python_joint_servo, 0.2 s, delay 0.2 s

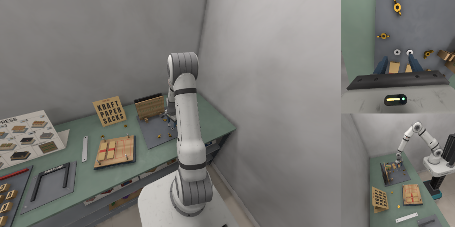R joints 16 38 115 0 28 56, 518 -134 942, -1 0 -100, 95 30 -1, 58. Torso joints 611. Base. Camera -3 116 1644, 64 -29 -71, -42 -91 0
arm.servo_j([0.285, 0.655, 2.005, 0.000, 0.490, 0.976])
arm.gripper.move(0.058)
torso.move(0.611)
base.move(0.000, 0.000, 0.000)

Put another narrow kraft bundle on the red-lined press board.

arm.servo_j([0.463, 0.724, 1.880, -0.013, 0.541, 1.013])
